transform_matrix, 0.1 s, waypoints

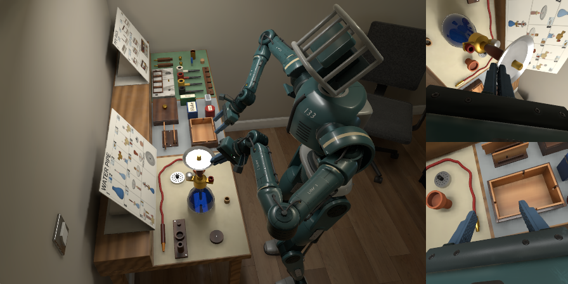R 384 -317 137, 65 -3 -76, -5 -100 0, 77. L 443 51 298, 64 -29 -71, 65 -29 70, 4. Base. Camera 563 926 1291, -9 -70 -71, -99 13 0
right matrix: 0.756 -0.052 0.652 0.384 -0.041 -0.999 -0.031 -0.317 0.653 -0.003 -0.757 0.137; gripper: 0.077
left matrix: 0.413 0.651 0.637 0.443 0.911 -0.294 -0.290 0.051 -0.002 0.700 -0.714 0.298; gripper: 0.004
base: 0.000 0.000 0.000

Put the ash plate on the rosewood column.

right matrix: 0.751 -0.048 0.659 0.384 -0.038 -0.999 -0.029 -0.317 0.660 -0.003 -0.752 0.137
left matrix: 0.413 0.647 0.642 0.444 0.911 -0.295 -0.288 0.050 0.003 0.703 -0.711 0.298; gripper: 0.000
